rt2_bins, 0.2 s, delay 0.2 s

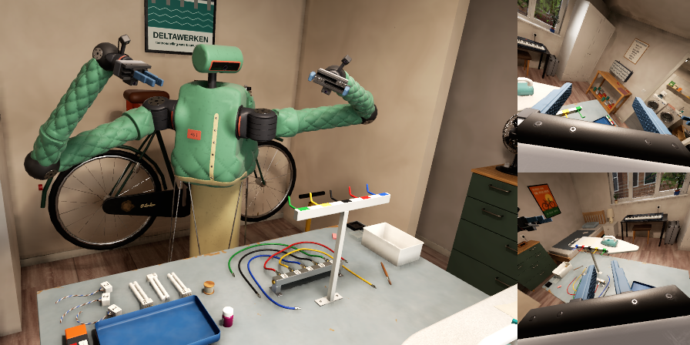R 605 -24 657, 29 91 -28, 95 -30 2, 28. L 448 501 686, 99 -11 -7, -9 -95 29, 110. Camera 1736 471 784, -94 -13 -31, -16 98 8

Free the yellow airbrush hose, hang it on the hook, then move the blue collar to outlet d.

0 118 163 102 110 153 103 191 128 128 128 128 128 128 0
